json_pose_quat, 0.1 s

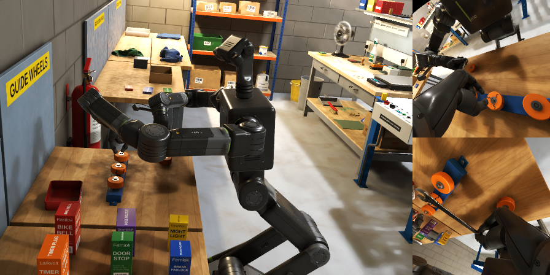R 335 -81 119, -15 99 0, 0 0 -100, 0, tips 15 39 123, 17 49 125, 6 45 63, -10 43 56, -22 42 51. L 488 53 129, 0 0 -100, 84 54 1, 4, tips 16 -32 123, 16 -59 124, 7 -43 73, -10 -40 65, -21 -39 59. Base. Camera 372 1544 782, -12 -92 -36, -99 10 10
{"right": {"position": [0.335, -0.081, 0.119], "rotation": [0.704, -0.706, -0.053, 0.056], "gripper": 0.000, "thumb": [0.015, 0.039, 0.123], "index": [0.017, 0.049, 0.125], "middle": [0.006, 0.045, 0.063], "ring": [-0.010, 0.043, 0.056], "little": [-0.022, 0.042, 0.051]}, "left": {"position": [0.488, 0.053, 0.129], "rotation": [0.001, 0.482, 0.876, 0.003], "gripper": 0.004, "thumb": [0.016, -0.032, 0.123], "index": [0.016, -0.059, 0.124], "middle": [0.007, -0.043, 0.073], "ring": [-0.010, -0.040, 0.065], "little": [-0.021, -0.039, 0.059]}, "base": [0.000, 0.000, 0.000]}

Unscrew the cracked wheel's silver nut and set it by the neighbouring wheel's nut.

{"right": {"position": [0.336, -0.142, 0.143], "rotation": [0.706, -0.706, -0.043, 0.041], "thumb": [0.017, 0.068, 0.109], "index": [0.023, 0.020, 0.108], "middle": [0.006, 0.044, 0.063], "ring": [-0.010, 0.042, 0.056]}, "left": {"position": [0.488, 0.053, 0.113], "rotation": [0.000, 0.546, 0.838, 0.002], "gripper": 0.010, "thumb": [0.015, -0.028, 0.125], "index": [0.015, -0.066, 0.125], "middle": [0.007, -0.044, 0.075]}}
